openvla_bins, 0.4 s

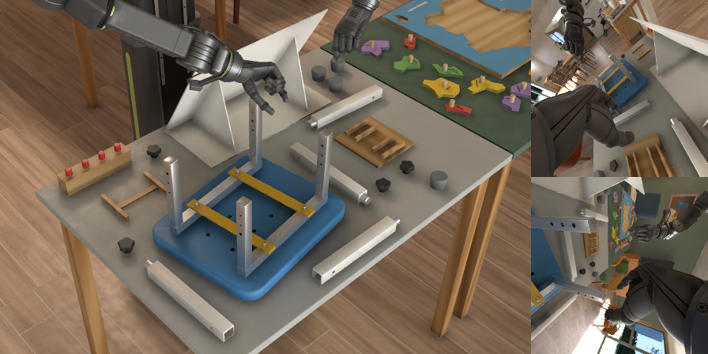R 24 -151 1556, 61 79 10, 58 -53 62, 24, tips 12 14 105, 13 65 105, 5 37 62, -8 34 55, -18 33 50. L 186 -294 1796, -1 76 66, 62 -51 60, 23, tips 13 -15 105, 13 -64 105, 5 -36 62, -8 -34 55, -18 -33 50. Base. Camera 1203, 1 -75 -66

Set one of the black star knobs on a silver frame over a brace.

123 129 125 107 139 124 76 128 128 128 128 128 128 128 128 128 128 128 128 128 128 128 128 128 128 128 128 128 73 128 128 128 128 128 128 128 128 128 128 128 128 128 128 128 128 128 128
